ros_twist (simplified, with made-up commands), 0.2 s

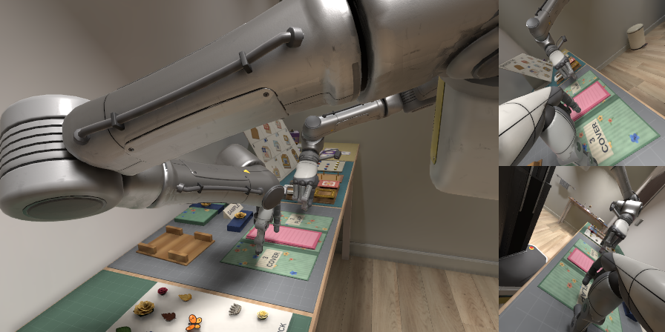R 476 -313 29, -3 13 -99, -19 97 14, 24, tips 15 22 122, 17 79 124, 7 47 80, -11 43 72. L 455 -46 58, 0 -2 -100, -19 98 -2, 61, tips 10 1 134, 16 -105 136, 7 -47 80, -10 -43 71. Camera 97 542 426, 55 -79 -27, -83 -56 -4

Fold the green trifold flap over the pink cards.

right_twist: {linear: {x: -0.002, y: 0.001, z: -0.052}, angular: {x: 0.00, y: 0.00, z: 0.00}}
right_gripper: {position: 0.024}
right_thumb: {thumb_x: 0.000, thumb_y: 0.000, thumb_z: 0.000}
right_index: {index_x: 0.000, index_y: 0.000, index_z: 0.000}
right_middle: {middle_x: 0.000, middle_y: 0.000, middle_z: 0.000}
right_ring: {ring_x: 0.000, ring_y: 0.000, ring_z: 0.000}
left_twist: {linear: {x: -0.001, y: 0.001, z: -0.021}, angular: {x: 0.00, y: 0.00, z: 0.00}}
left_gripper: {position: 0.048}
left_thumb: {thumb_x: 0.005, thumb_y: -0.029, thumb_z: -0.007}
left_index: {index_x: -0.001, index_y: 0.037, index_z: -0.005}
left_middle: {middle_x: 0.000, middle_y: 0.000, middle_z: 0.000}
left_ring: {ring_x: 0.000, ring_y: 0.000, ring_z: 0.000}
